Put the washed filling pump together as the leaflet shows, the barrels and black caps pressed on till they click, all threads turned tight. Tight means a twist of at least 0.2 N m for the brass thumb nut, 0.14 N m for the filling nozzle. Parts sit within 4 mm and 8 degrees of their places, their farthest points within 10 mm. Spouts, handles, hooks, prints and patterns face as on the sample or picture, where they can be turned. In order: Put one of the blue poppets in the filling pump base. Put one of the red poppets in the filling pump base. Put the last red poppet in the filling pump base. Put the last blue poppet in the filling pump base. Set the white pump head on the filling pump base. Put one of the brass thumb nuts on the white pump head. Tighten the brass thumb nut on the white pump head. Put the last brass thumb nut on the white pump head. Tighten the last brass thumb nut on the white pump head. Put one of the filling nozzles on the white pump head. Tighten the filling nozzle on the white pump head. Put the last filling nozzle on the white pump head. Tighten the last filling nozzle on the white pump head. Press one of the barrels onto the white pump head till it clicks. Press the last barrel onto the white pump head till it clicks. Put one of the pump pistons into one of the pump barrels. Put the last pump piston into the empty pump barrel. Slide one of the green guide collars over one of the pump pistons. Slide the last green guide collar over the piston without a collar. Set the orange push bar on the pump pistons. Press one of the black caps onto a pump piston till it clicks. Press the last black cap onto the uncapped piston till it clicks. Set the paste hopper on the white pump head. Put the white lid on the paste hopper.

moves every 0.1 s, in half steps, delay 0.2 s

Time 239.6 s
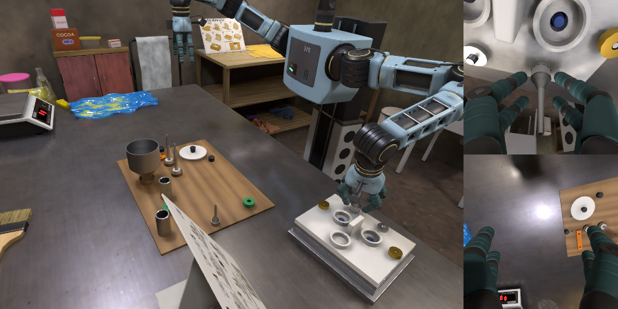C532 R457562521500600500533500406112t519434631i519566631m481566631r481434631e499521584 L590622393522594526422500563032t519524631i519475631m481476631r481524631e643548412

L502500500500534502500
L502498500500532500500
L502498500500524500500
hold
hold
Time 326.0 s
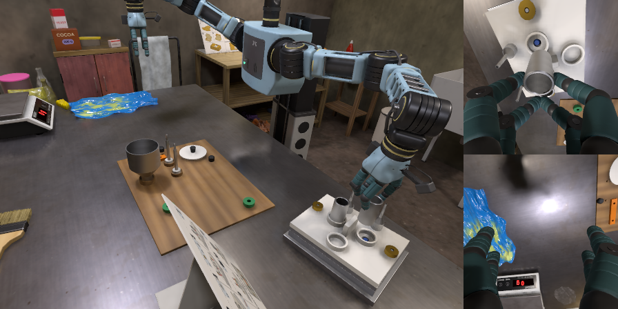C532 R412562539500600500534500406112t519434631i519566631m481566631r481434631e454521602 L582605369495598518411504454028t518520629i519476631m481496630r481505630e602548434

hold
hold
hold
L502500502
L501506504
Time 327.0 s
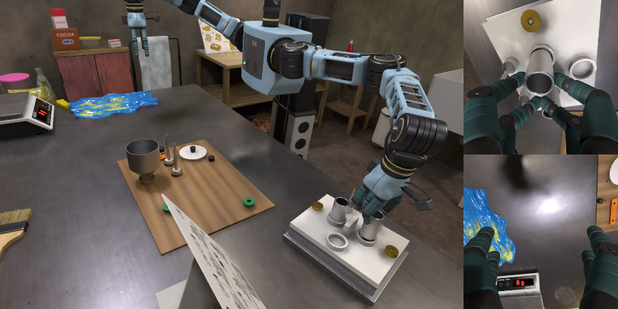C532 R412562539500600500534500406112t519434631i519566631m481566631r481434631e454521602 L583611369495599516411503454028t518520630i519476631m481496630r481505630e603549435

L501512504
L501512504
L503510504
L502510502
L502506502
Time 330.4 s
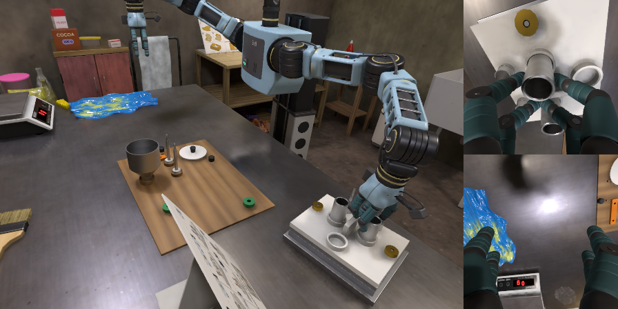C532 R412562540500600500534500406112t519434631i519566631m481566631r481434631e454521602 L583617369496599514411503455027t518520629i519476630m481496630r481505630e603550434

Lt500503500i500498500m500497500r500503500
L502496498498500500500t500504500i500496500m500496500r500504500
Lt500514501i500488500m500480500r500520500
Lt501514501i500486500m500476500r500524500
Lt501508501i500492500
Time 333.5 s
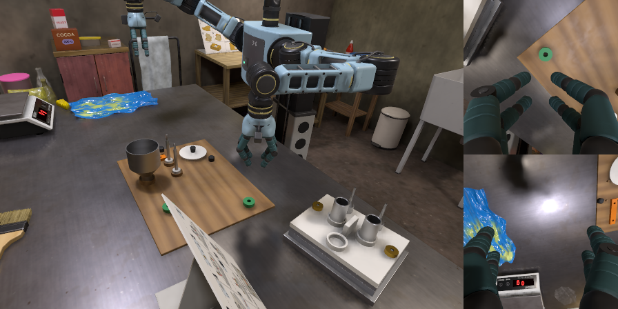C532 R412562539500600500534500406112t519434631i519566631m481566631r481434631e454521602 L513603415503600504402502519024t518520631i519480631m481480631r481519631e590548424

L387500576497530505500
L387500576497530505500
L387500576499532504500
L389500578498532502500
L389502576498530502500e362524497
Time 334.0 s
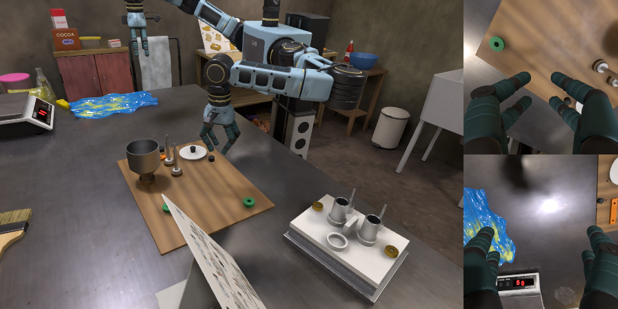C532 R412562539500600500534500406112t519434631i519566631m481566631r481434631e454521602 L488603431502600501409501541024t518520631i519480631m481480631r481520631e564555415

L389504576497530505500e366518508
L391510573497530505500
L409522561497526505500
L432530546499518504500
L463526525498510502500
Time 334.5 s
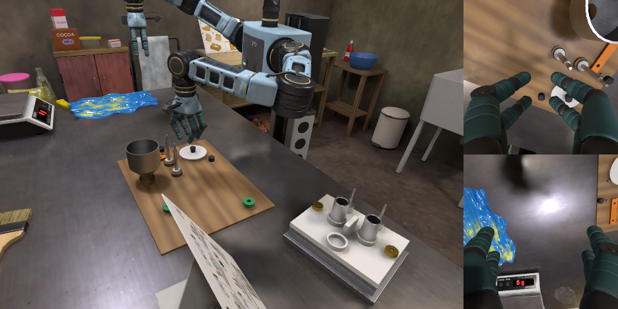C532 R412562539500600500534500406112t519434631i519566631m481566631r481434631e454521602 L466605445501600499419501559024t518520631i519480631m481480631r481520631e536560416

hold
L498502502500502502500
hold
R502500502
hold
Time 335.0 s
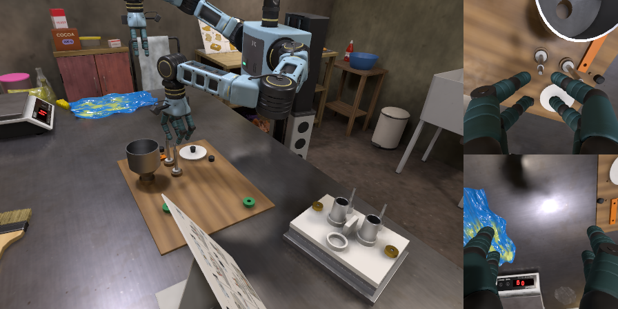C532 R412562539500600500534500406112t519434631i519566631m481566631r481434631e454521602 L461608448500600499422501563024t518520631i519480631m481480631r481520631e531561418

hold
L502500500
L504500497
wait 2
L502498502
hold
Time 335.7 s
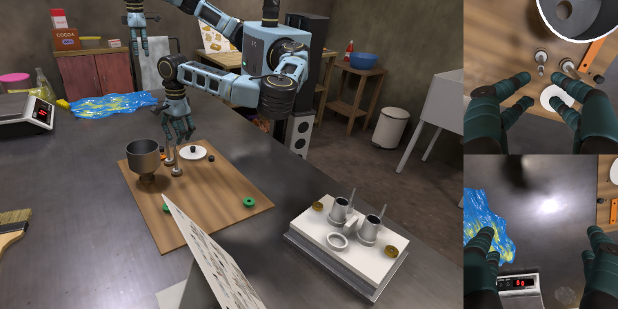C532 R412562539500600500534500406112t519434631i519566631m481566631r481434631e454521602 L461608448500600499422501563024t518520631i519480631m481480631r481520631e531561418

hold
L502520502
L502542502
L502558502
L500556502
L500538502
hold
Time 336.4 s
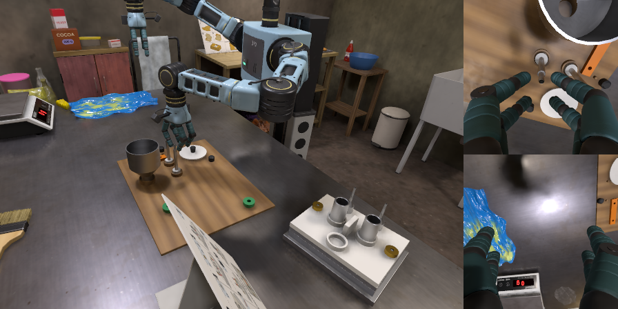C532 R412562539500600500534500406112t519434631i519566631m481566631r481434631e454521602 L461617448500600499422501563024t518520631i519480631m481480631r481520631e532564418

hold
Lt500495500i500504500m500505500r500495500
hold
Lt500495500i500505500m500505500
Lt500495500i500505500m500505500r500495500
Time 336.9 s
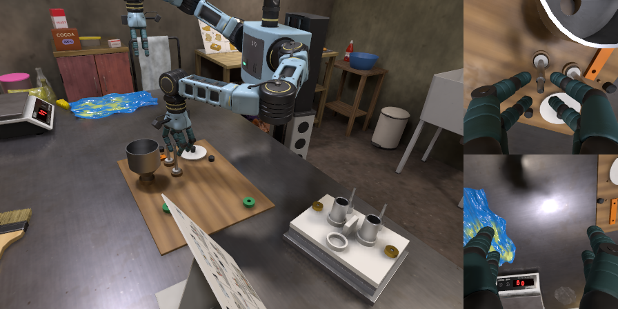C532 R412562539500600500534500406112t519434631i519566631m481566631r481434631e454521602 L461619448500600499422501563018t518516631i519482631m481483631r481517631e532565418

Lt500495500i500504500m500505500r500495500
Lt500495500i500504500m500505500
Lt500495500i500505500m500505500r500495500
Lt500501500i500499500m500505500r500495500
L502500502t500501499i500500499m500505500r500495500
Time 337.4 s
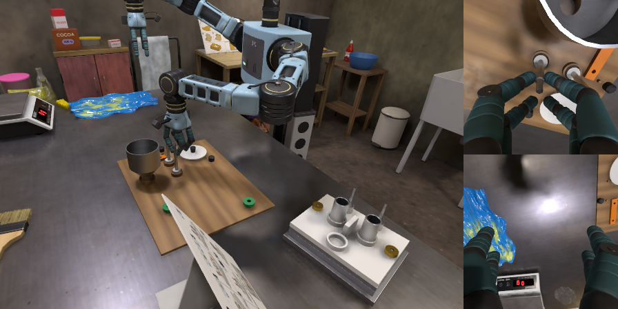C532 R412562539500600500534500406112t519434631i519566631m481566631r481434631e454521602 L461619448500600499422501563008t518511632i519486631m481490631r481510631e532565418

Li500500499m500505500r500495500
Lt500488495i500517493m500513493r500487493
Lt500478490i500530484m500526483r500474483
L502496502t500473484i500538474m500534472r500466472
L502490502t500475485i500538474r500467474
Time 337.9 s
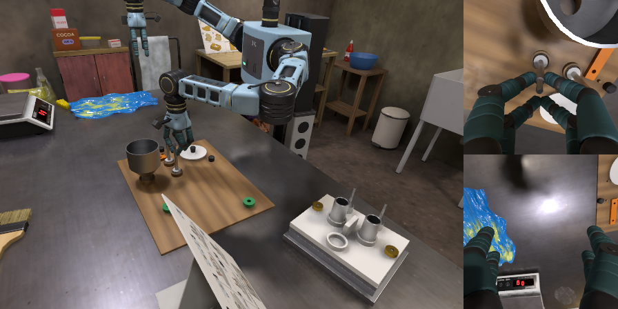C532 R412562539500600500534500406112t519434631i519566631m481566631r481434631e454521602 L461619448500600499422501563005t518509630i519488631m481495630r481505630e532565418

L502480502m500533474
L502472502
L500468502
L500474502
hold
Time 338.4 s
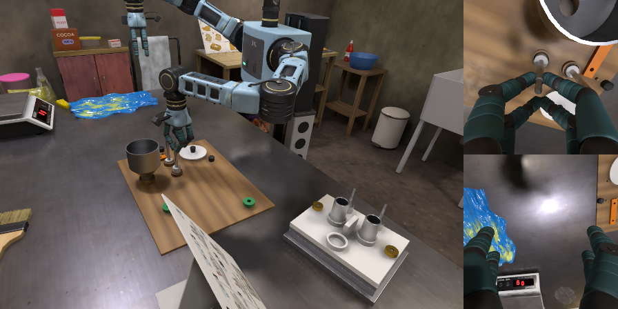C532 R412562539500600500534500406112t519434631i519566631m481566631r481434631e454521602 L461615448500600499422501563004t518508630i519488631m481495630r481505630e532564418

hold
hold
L515486494500490500500
L530472486498480500500
L556462470498470500500
L579460459498462500500
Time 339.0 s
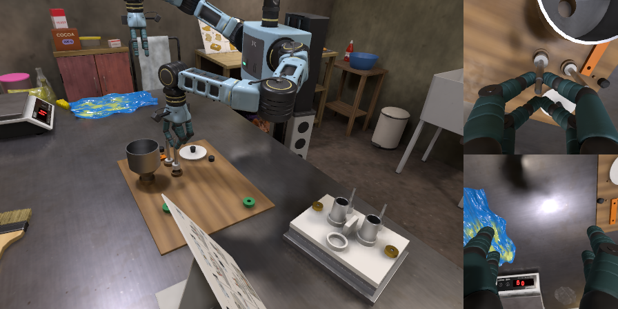C532 R412562539500600500534500406112t519434631i519566631m481566631r481434631e454521602 L462613448500600499420501560004t518508630i519488631m481495630r481505630e534562417

L596464447500458498500
L603468444500456498500
L605470441500456498500
L607470441500454498500
L607470439500454498500
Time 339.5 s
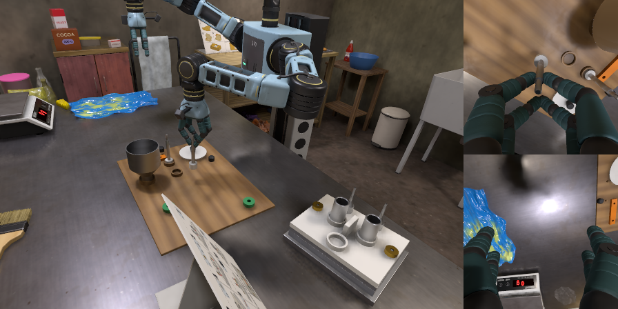C532 R412562539500600500534500406112t519434631i519566631m481566631r481434631e454521602 L481605437500600498406501534004t518508630i519488631m481495630r481505630e556557414

L607470439500456498500
L607470439500456498500
L606470437500456498500
L606470437500454498500e595480548
L606470437500456498500e586488551
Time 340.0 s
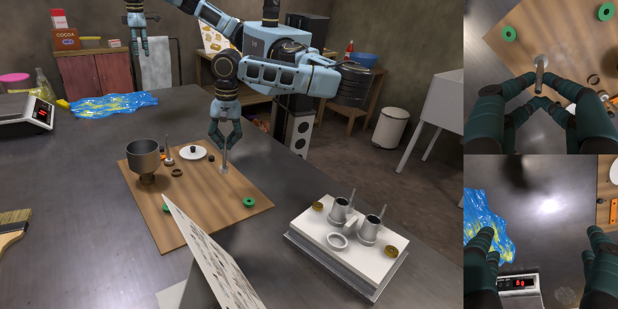C532 R412562539500600500534500406112t519434631i519566631m481566631r481434631e454521602 L506598422501600498400501497004t518508630i519488631m481495630r481505630e582550420

L606470437500456498500
L606470437500456498500
L606470435500454498500
L606470435500454498500
L606470435500456498500
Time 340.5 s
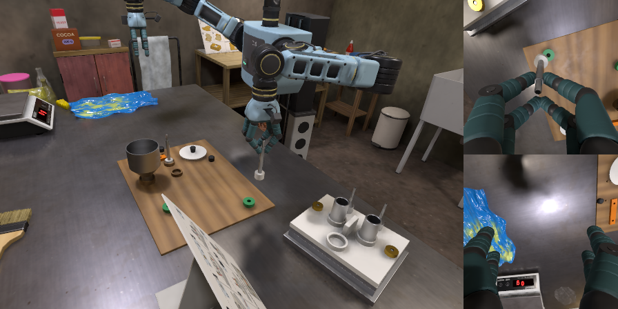C532 R412562539500600500534500406112t519434631i519566631m481566631r481434631e454521602 L527592409502600499406501467004t518508630i519488631m481495630r481505630e600547432

L608472435500456498500e534478544
L608472435500456498500e527476539
L606472435500454498500
L602478436498454498500
L595486441498456498500
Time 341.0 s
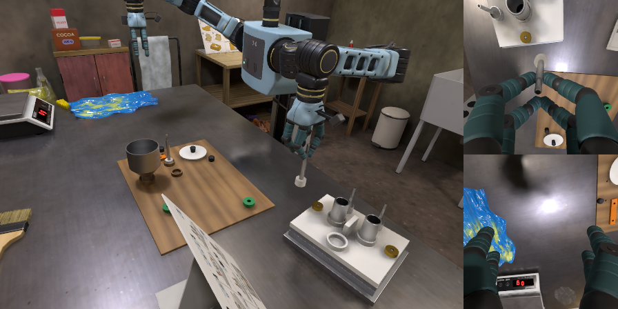C532 R412562539500600500534500406112t519434631i519566631m481566631r481434631e454521602 L553586392502600501425502434004t518508630i519488631m481495630r481505630e608543442

L576500451498462498500
L554512466500470498500
L530514482500480498500
hold
hold
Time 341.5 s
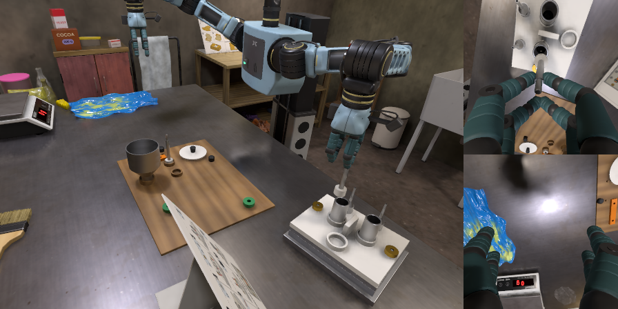C532 R412562539500600500534500406112t519434631i519566631m481566631r481434631e454521602 L568586382502600502445503416004t518508630i519488630m481495630r481505630e609542444

hold
hold
hold
L502500502t500476486i500538473
L500506502
L501510504
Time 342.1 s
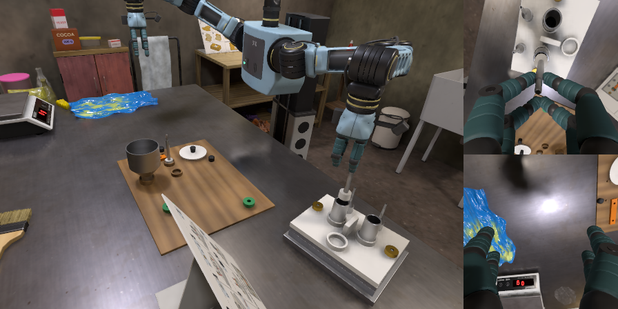C532 R412562539500600500534500406112t519434631i519566631m481566631r481434631e454521602 L568586382503600501446503416004t518508630i519488630m481495630r481505630e609542444

L501512504
L503512504
L502512502
L502512502
L500512502
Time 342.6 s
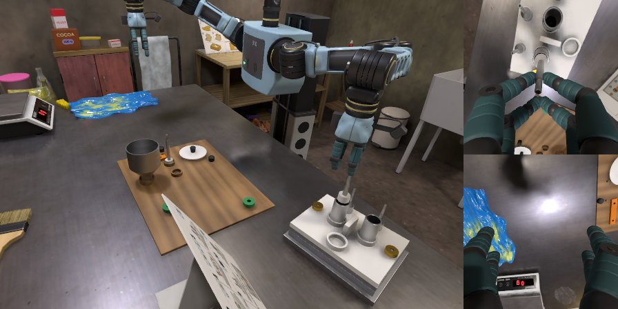C532 R412562539500600500534500406112t519434631i519566631m481566631r481434631e454521602 L568589382503600502446503416004t518508630i519488630m481495630r481505630e610542444

L500512502
L501512504
L503512504e502510500
L502512502
L500514502
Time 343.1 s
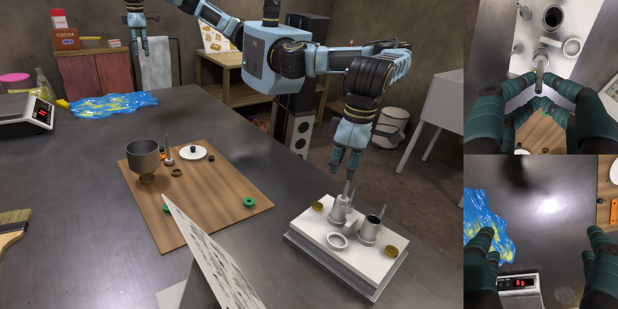C532 R412562539500600500534500406112t519434631i519566631m481566631r481434631e454521602 L568592382503600501446503416004t518508630i519488630m481495630r481505630e610543444

L500514502
L500514502
L502512502
L502512502
L503514504
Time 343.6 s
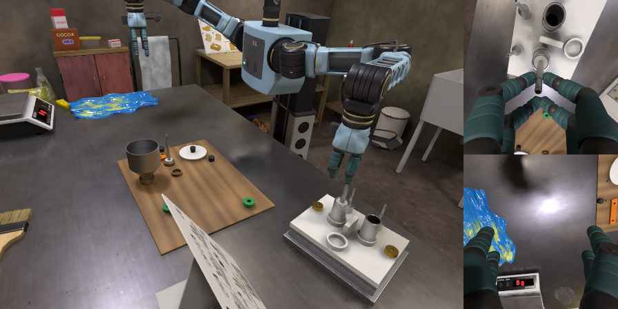C532 R412562539500600500534500406112t519434631i519566631m481566631r481434631e454521602 L568595382503600501446503416004t518508630i519488630m481495630r481505630e610544444

L500514502
L500514502
L500512502
L503512504
L502512502
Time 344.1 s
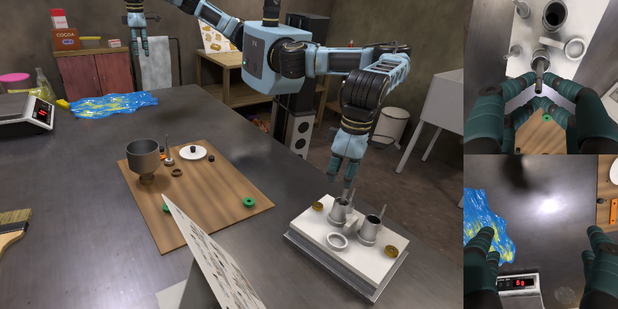C532 R412562539500600500534500406112t519434631i519566631m481566631r481434631e454521602 L568598382503600501446503416004t518508630i519488630m481495630r481505630e610544444

L502514502
L500514502
L500514502
L500514502
L502512502
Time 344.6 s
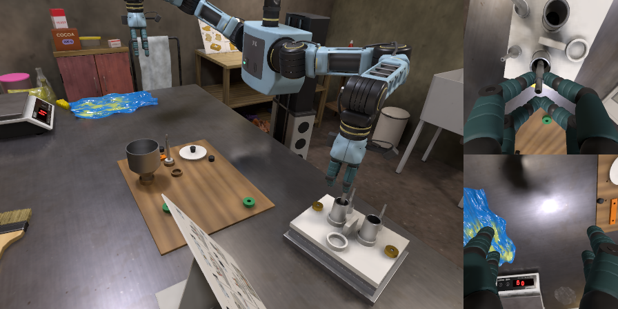C532 R412562539500600500534500406112t519434631i519566631m481566631r481434631e454521602 L568602382503600502446503416004t518508630i519488630m481495630r481505630e610544444

L502512502
L502512502
L500514502
L500514502
L500514502
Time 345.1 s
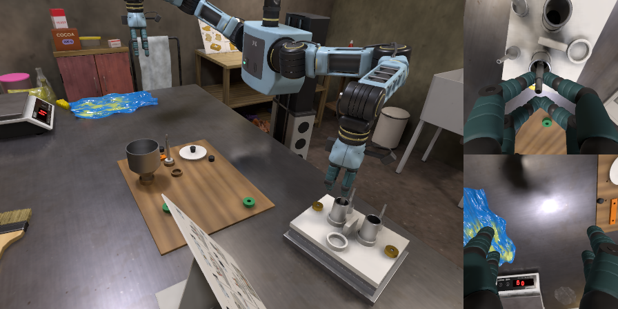C532 R412562539500600500534500406112t519434631i519566631m481566631r481434631e454521602 L568605382503600502446503416004t518508630i519488630m481495630r481505630e610545444

L502512502
L503514504
L502516502
L502500500500500500500
hold
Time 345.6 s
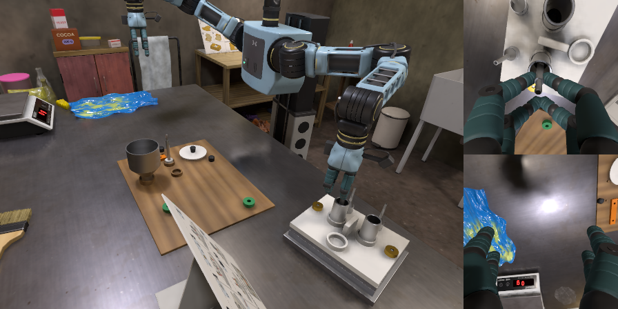C532 R412562540500600500534500406112t519434631i519566631m481566631r481434631e454521602 L568606382503600501446502416004t518508630i519488630m481495630r481505630e610544444

Lt500475485i500537474
hold
L502502502500500502500
hold
Lt500477487i500534478m500530477r500470478
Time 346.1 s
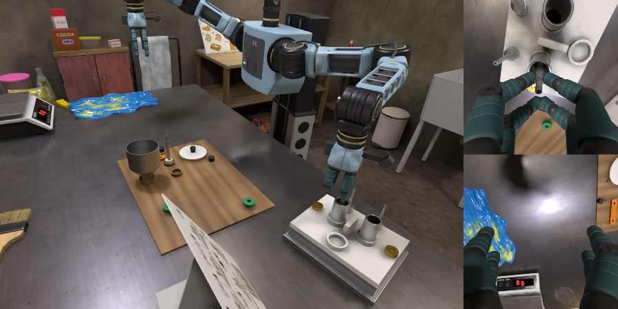C532 R412562539500600500534500406112t519434631i519566631m481566631r481434631e454521602 L568606382503600501446503416004t518508630i519488630m481495630r481505630e610544444

L500500502t500489495i500517492m500515492r500485492
L500496502498500500500t500501500i500499500m500499500r500501500
L502494502t500503500i500498500m500498500r500503500
Lt500505500i500496500m500496500r500504500
Lt500510500i500491500m500488500r500511500
Li500491500r500511500
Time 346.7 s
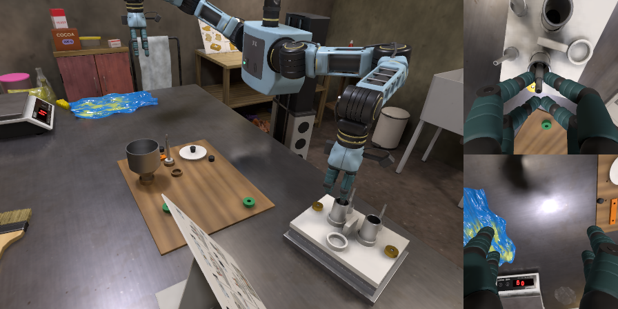C532 R412562539500600500534500406112t519434631i519566631m481566631r481434631e454521602 L568606382503600500446502416011t518512630i519485631m481492630r481508630e610544444

Li500497500m500491500
Lm500495500r500505500
Lt500500501
L500492502r500502501
L500472502
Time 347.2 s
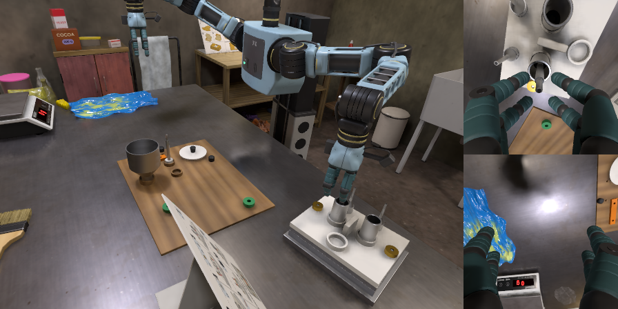C532 R412562539500600500534500406112t519434631i519566631m481566631r481434631e454521602 L568605382503600500446502416025t518520631i519479631m481481631r481519630e610544444

L491456509498500500500
L464454529
L432464550
L406480563e490504483
L395494571
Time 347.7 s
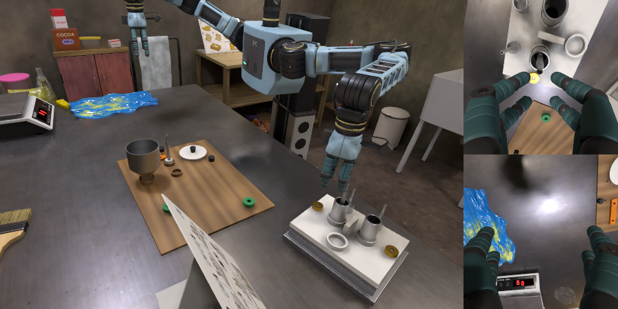C532 R412562539500600500534500406112t519434631i519566631m481566631r481434631e454521602 L560598387503600499446501416024t518520631i519479631m481480631r481521631e610542445

L389502574
L389504576
L389506576501498504500
L387506578
L387506578e441520439
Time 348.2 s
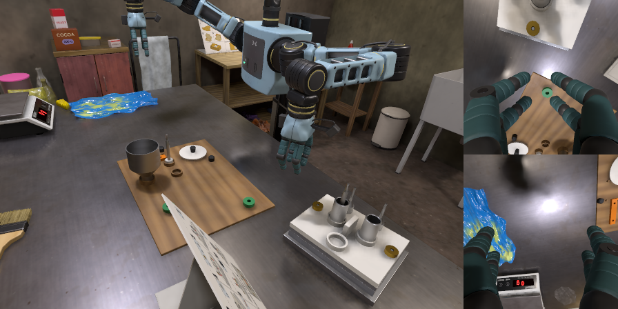C532 R412562539500600500534500406112t519434631i519566631m481566631r481434631e454521602 L538598401503600499447501415024t518520631i519479631m481480631r481521631e605543438

L387506578
L387504576
L387506576
L387506576
L387506576
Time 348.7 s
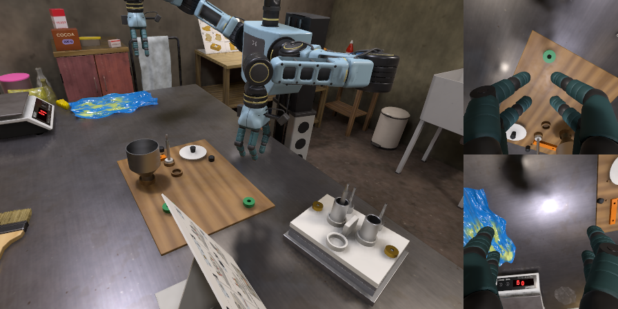C532 R412562539500600500534500406112t519434631i519566631m481566631r481434631e454521602 L511600419502600499447500415024t518520631i519479631m481480631r481521631e588547423

L389504578
L389504578501498504500
L389504576
L389504576
L389504576e365530504
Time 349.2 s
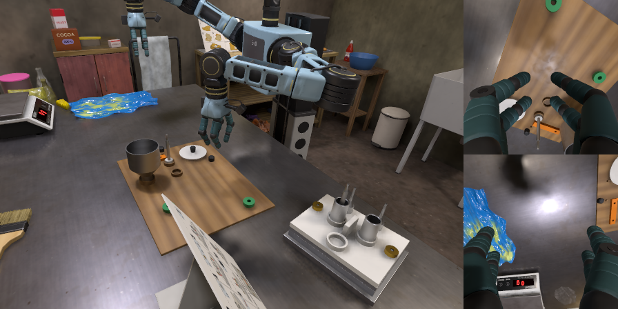C532 R412562539500600500534500406112t519434631i519566631m481566631r481434631e454521602 L488601434502600499448500415024t518520631i519479631m481480631r481521631e560556414

L389506576
L389506576
L389506576
L389510576501500504500
L397518571
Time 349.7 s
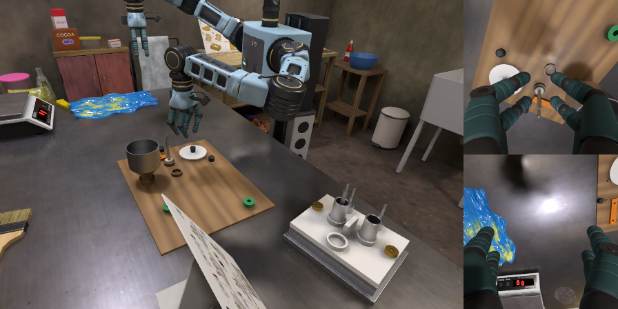C532 R412562539500600500534500406112t519434631i519566631m481566631r481434631e454521602 L463602450502600499448500415024t518520631i519479631m481480631r481521631e530562418

L415528558
L441534540
L468524520
hold
hold
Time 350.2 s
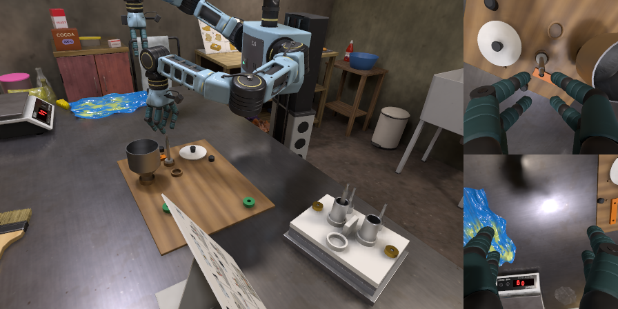C532 R412562539500600500534500406112t519434631i519566631m481566631r481434631e454521602 L445608462501600499448500415024t518520631i519479631m481480631r481521631e513564428

hold
hold
L502514500
L502528498
L502540498
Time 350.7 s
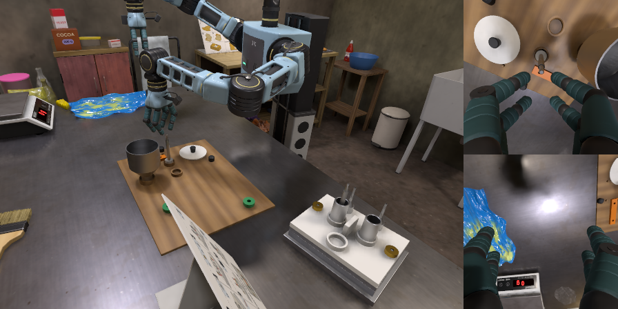C532 R412562539500600500534500406112t519434631i519566631m481566631r481434631e454521602 L445608462500600499448500415024t518520631i519479631m481480631r481521631e513565428

L502544498
L502544500
L502538500
L502526500
hold
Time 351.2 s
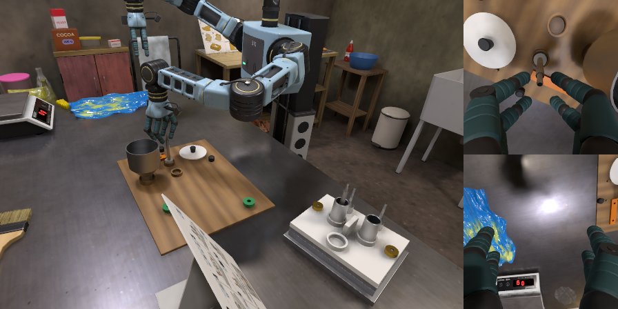C532 R412562539500600500534500406112t519434631i519566631m481566631r481434631e454521602 L445619462500600499448500415024t518520631i519479631m481480631r481521631e514568428

hold
Lt500495500i500504501m500504501r500494500
L502498502
Lt500494500i500505500m500504500r500494500
Lt500494500i500506500m500506500r500494500
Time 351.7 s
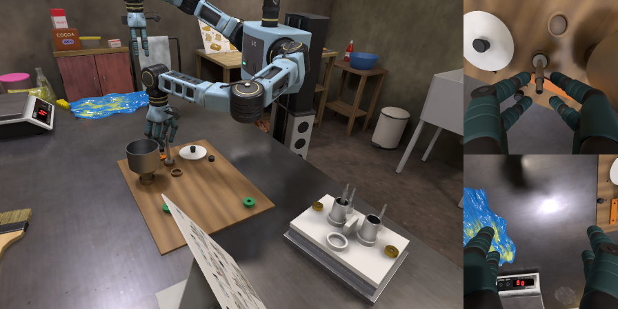C532 R412562539500600500534500406112t519434631i519566631m481566631r481434631e454521602 L445620462500600499448500415017t518516631i519482632m481483631r481516631e514569428

Lt500494500i500506500m500506500r500494500
Lt500494500i500506500m500505500r500494500
Lt500499500i500501500m500506500r500494500
Lm500506500r500494500
Lm500506500
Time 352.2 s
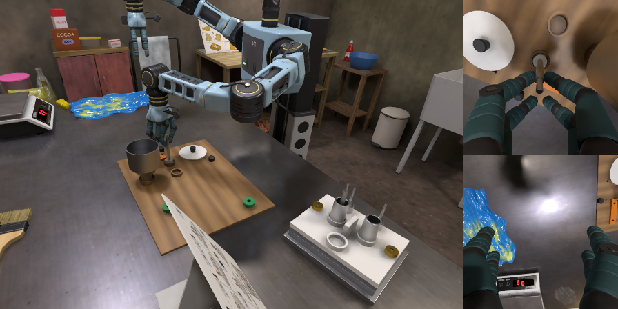C532 R412562539500600500534500406112t519434631i519566631m481566631r481434631e454521602 L445619462500600499448500415008t518511632i519486632m481490631r481509631e514569428

Lt500493497i500510496m500507496r500493496
Lt500483492i500525488m500521488r500479487
Lt500475485i500537476m500532476r500467475
Lt500474483i500539472m500534473r500465472
L502490502t500474484r500466473
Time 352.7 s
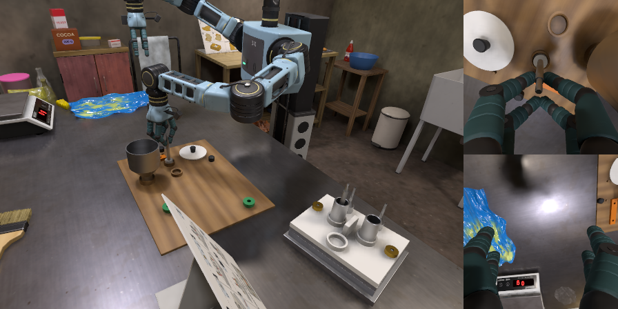C532 R412562539500600500534500406112t519434631i519566631m481566631r481434631e454521602 L445620462500600499448500415004t518508630i519488631m481495630r481504630e514569428

L502480500t500475485m500533474
L502470500
L502468500t500478487i500536475m500531477r500469476
L502476502t500483491i500529483m500523485r500476484
Lt500489496i500521490m500515492r500484491
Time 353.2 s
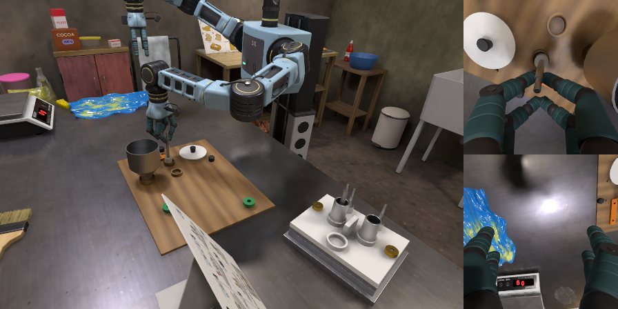C532 R412562539500600500534500406112t519434631i519566631m481566631r481434631e454521602 L445615462500600499448499415004t518508630i519488631m481495630r481504630e514568428

hold
Lt500488495
Lm500516491
L504494499
L508470497
L519444489
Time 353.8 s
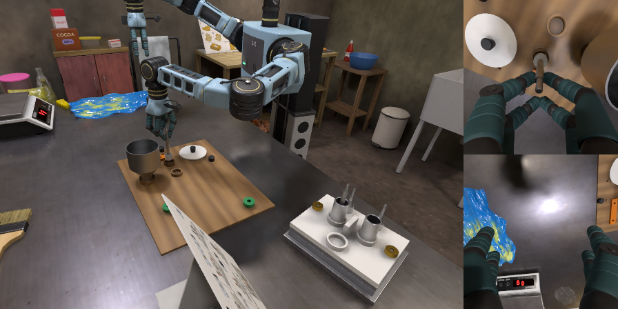C532 R412562539500600500534500406112t519434631i519566631m481566631r481434631e454521602 L445614462500600499448500415005t518509631i519488631m481494630r481504630e514567428

L541422474
L567418459t500486494i500523489m500518490r500482490
L589426441t500483492i500526486m500522487r500478487
L602440432t501481490i500530483m500525484r500475484
L607454427t501479488i500533479m500528481r500472480
